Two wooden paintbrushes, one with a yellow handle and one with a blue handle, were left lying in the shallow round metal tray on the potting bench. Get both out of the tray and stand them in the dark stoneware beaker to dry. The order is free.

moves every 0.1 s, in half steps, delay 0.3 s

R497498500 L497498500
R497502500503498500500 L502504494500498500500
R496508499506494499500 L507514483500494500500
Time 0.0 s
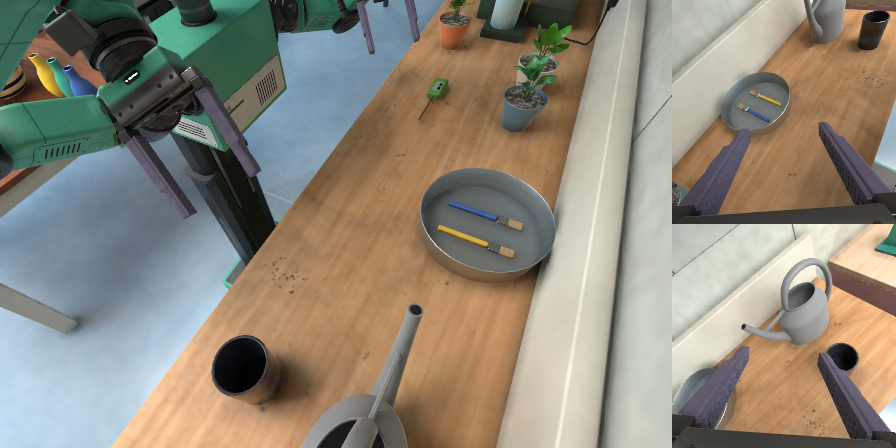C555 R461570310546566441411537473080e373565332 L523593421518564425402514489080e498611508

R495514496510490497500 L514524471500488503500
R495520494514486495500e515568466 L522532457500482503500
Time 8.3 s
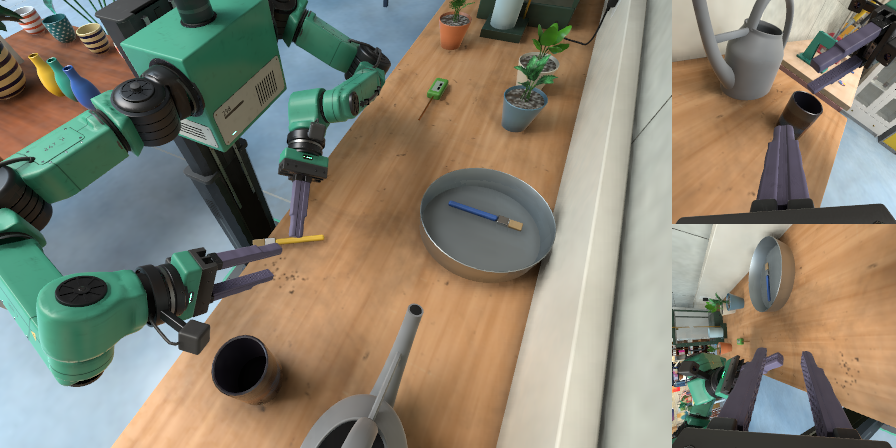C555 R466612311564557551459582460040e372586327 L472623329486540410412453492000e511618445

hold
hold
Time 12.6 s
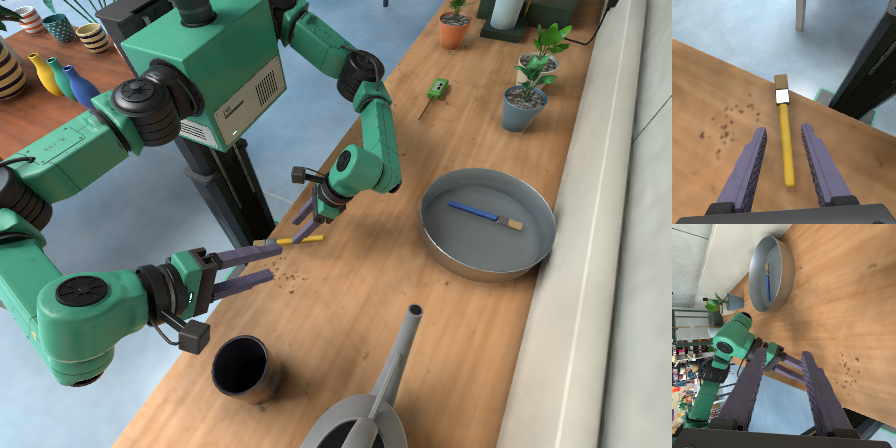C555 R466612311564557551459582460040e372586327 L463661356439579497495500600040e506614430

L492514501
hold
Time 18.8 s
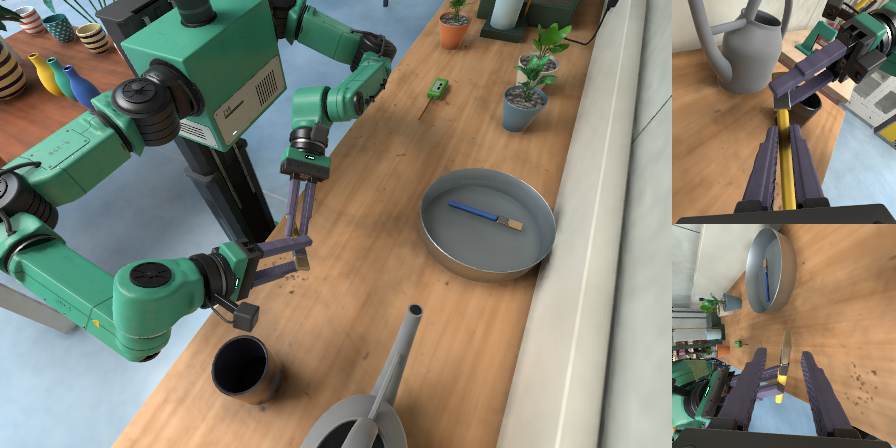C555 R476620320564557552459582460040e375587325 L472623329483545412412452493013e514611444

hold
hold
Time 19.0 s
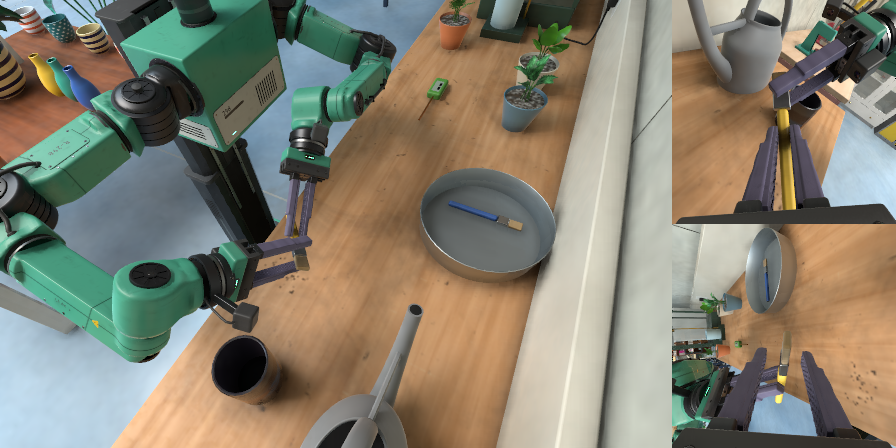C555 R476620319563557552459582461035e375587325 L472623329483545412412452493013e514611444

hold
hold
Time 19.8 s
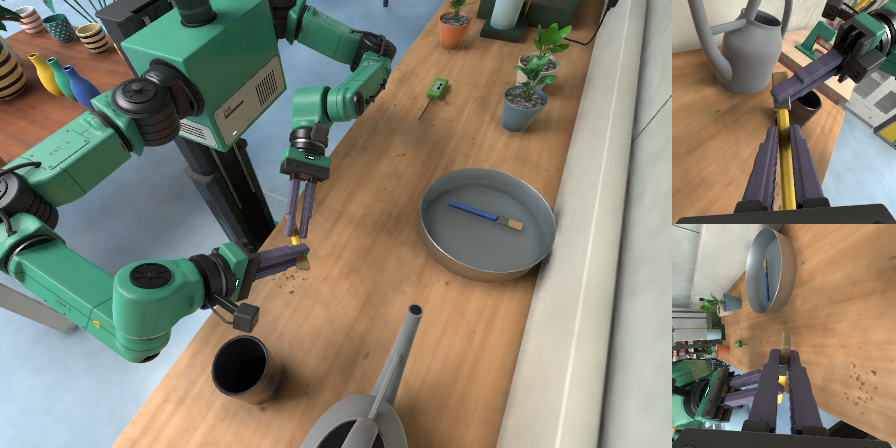C555 R476621319563557552459582461009e375587325 L472623329482545412412452493013e514611444

R497500483494496495500 L506484522
R494498474488492493500 L521480535501496498500
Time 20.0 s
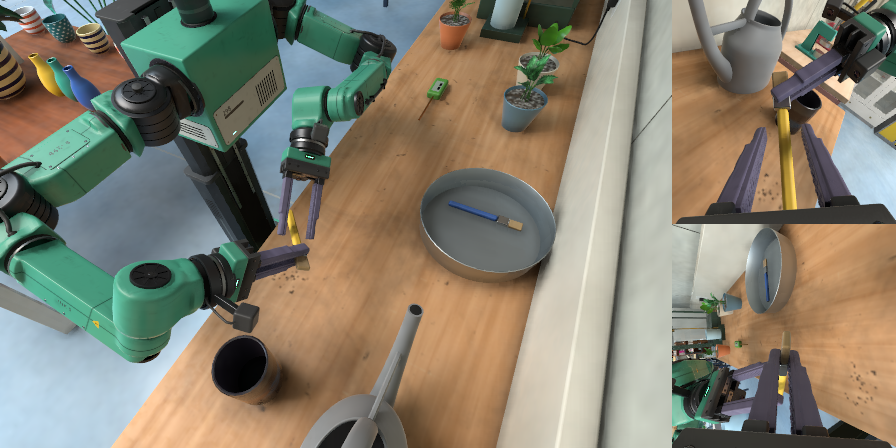C555 R476621319563557552459582461009e375587325 L472623329482545412412452493040e514611445

R490490470480488490500 L543482546504492498500
R484484471475486487500 L568494550510486497500
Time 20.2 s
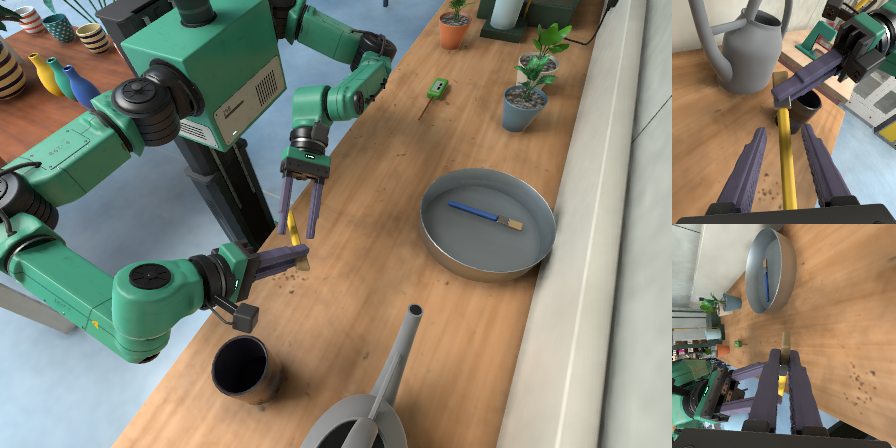C555 R476621319564557552459582460009e375587325 L472622329483545412412452493040e515611445

R480482473473484486500 L589514545515478493500
R480478470472484484500 L599528540518472493500
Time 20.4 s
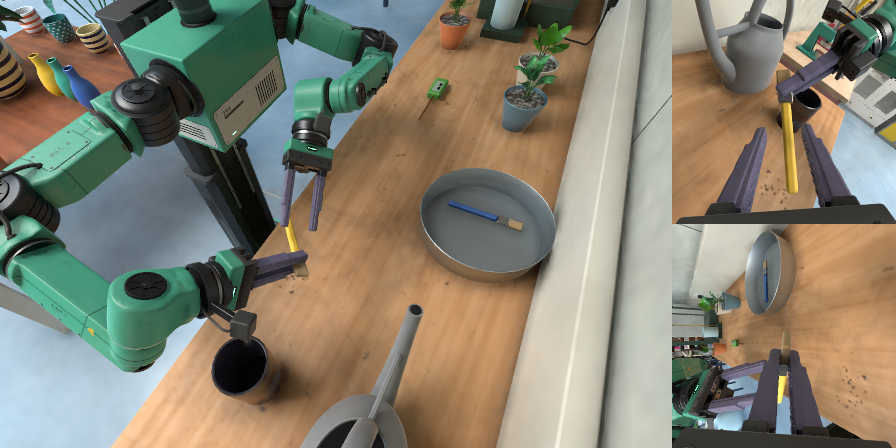C555 R475621315563558551463581455009e376587324 L474620333484545412412453492040e516610448

R480478470469484485500 L603534538519472491500
R478480472471484486500 L605532540519472491500e508480530
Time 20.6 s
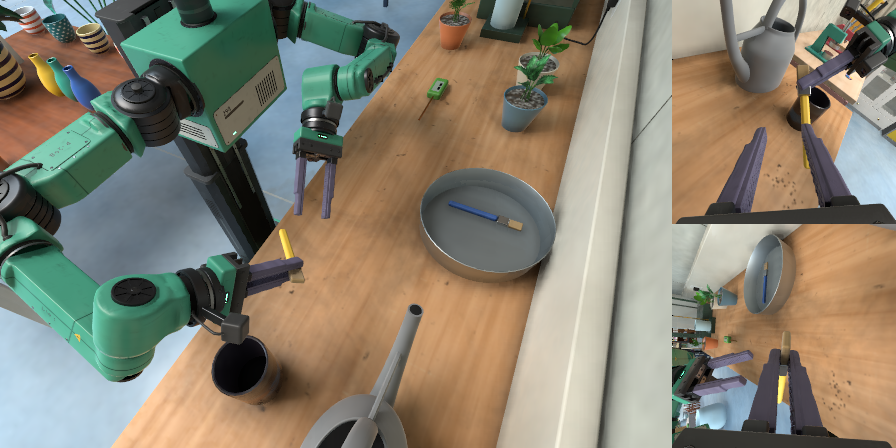C555 R474619312564560549469578445009e376587324 L482620338489548413412454486040e518609454

R480480473472484484500 L604532541519472491500
R480480473470482483500 L603530543519472491500
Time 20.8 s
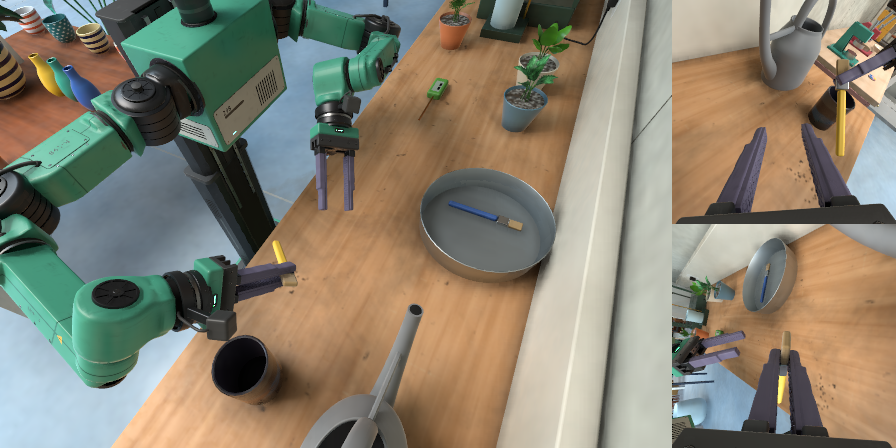C555 R472617308564561546477573435009e376587325 L493623342499554416413458474040e519607458

R481480471470482483500 L601530544519472491500
R480480473471482486500 L601530542519472491500
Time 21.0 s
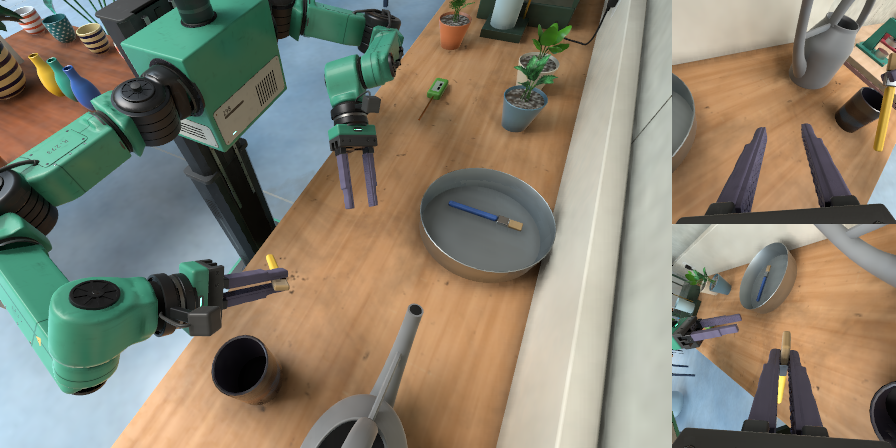C555 R469615305565563543485566426009e375586325 L505627346510559420415463462040e519605462

R481482471471484486500 L601530542516472492500
R481484471472484484500 L601530544516472492500
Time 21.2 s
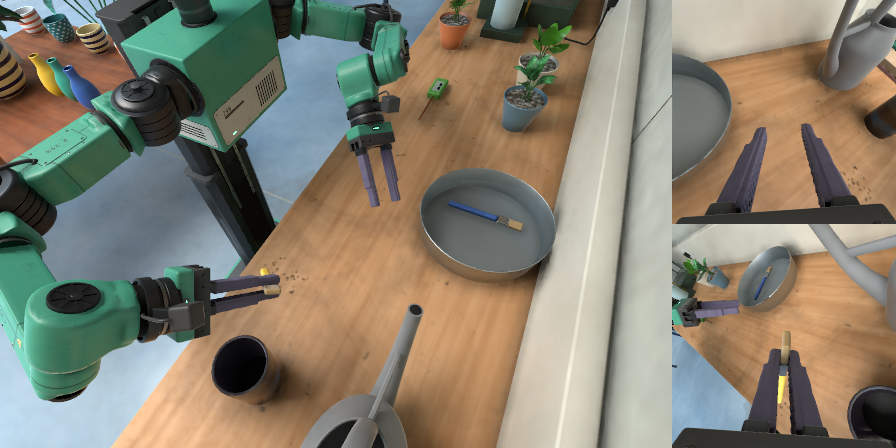C555 R467613301566563540495557418009e374586326 L516630350520564426419469451040e520604464

R480482473472482484500 L600532546519472491500
R478482472470484483500 L595536542519472491500
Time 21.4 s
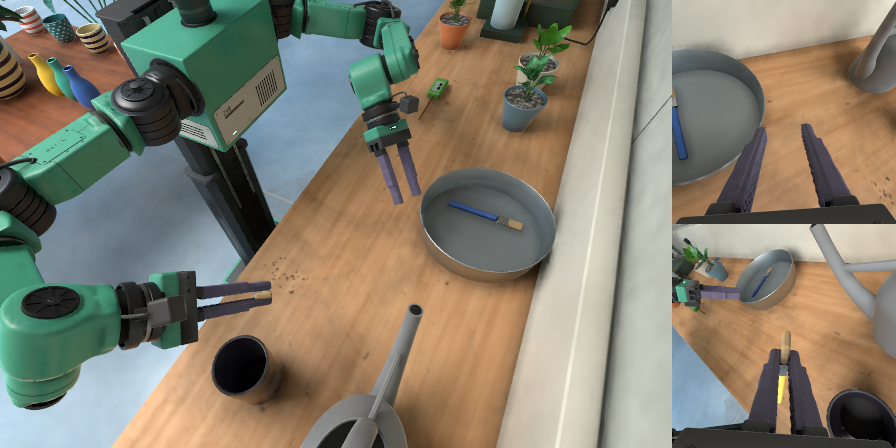C555 R465611298567564538504548412009e374586326 L528634354529569433423475441040e520603465

R480484473470484483500 L592542540516474492500
R482486474473484486500 L582548537513478492500
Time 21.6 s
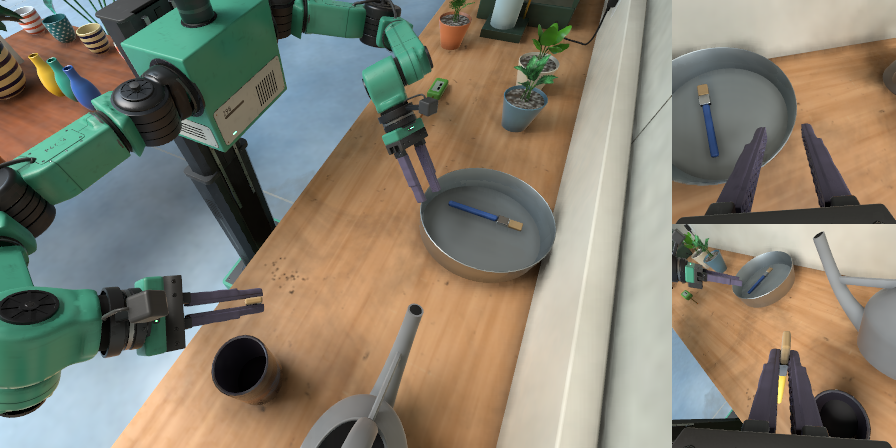C555 R463609294568564535512537408009e374586326 L539637359538571441430481432040e520602466

R484488478477486488500 L566552531512482494500
R487490483480488490500 L549546524509486494500
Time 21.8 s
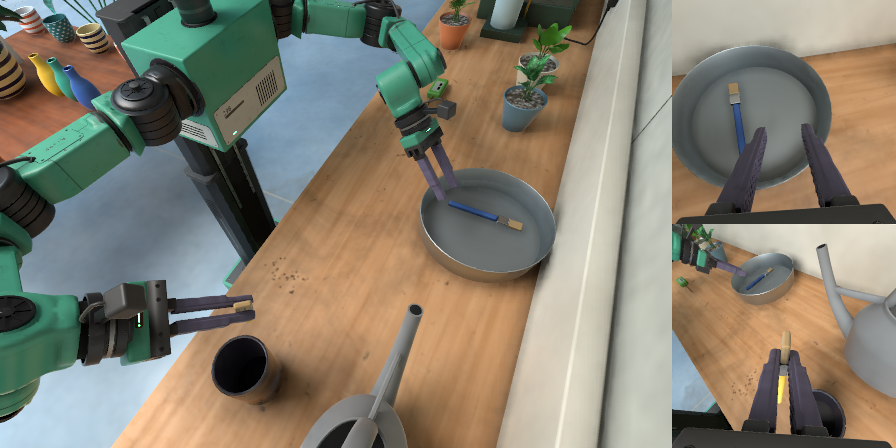C555 R460607291570564532520525405009e373586326 L550642363546574451437488423040e520602465

R491492489485492494500 L531536515505492496500
R494496495491496496500 L516520509501496498500
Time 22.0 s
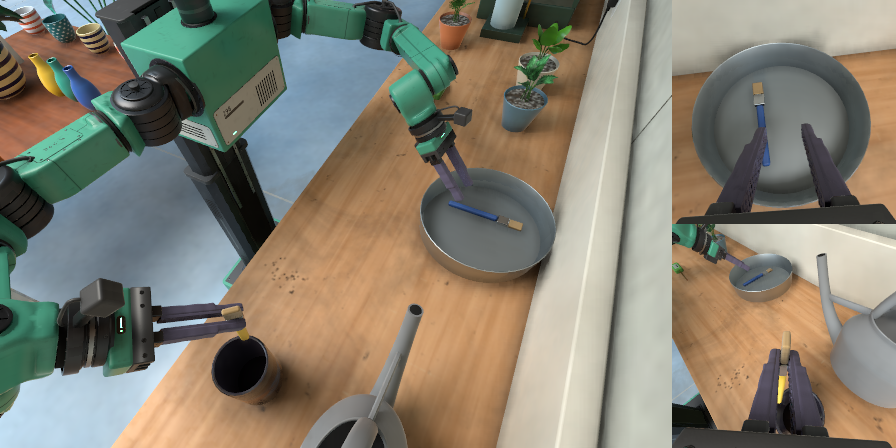C555 R458606288572563529527514405009e373586327 L560647367552575459443494418040e520603464

L504506505
hold
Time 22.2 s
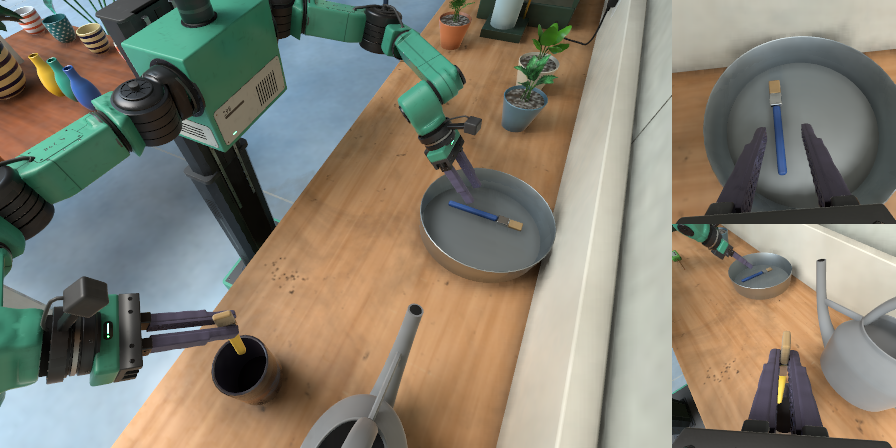C555 R457605285573563528532505405009e373586327 L566653369555576465448499415040e520604462

hold
hold
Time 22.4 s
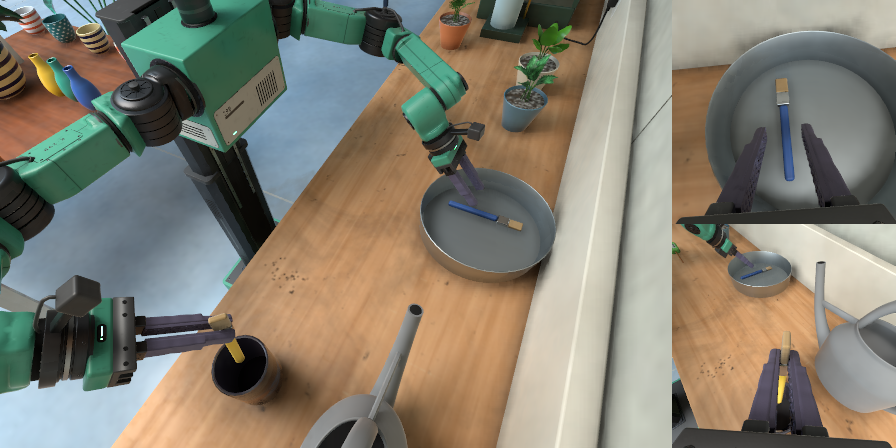C555 R456605284573562527534501406009e373586327 L568655370556576467450500414040e520605461

hold
hold
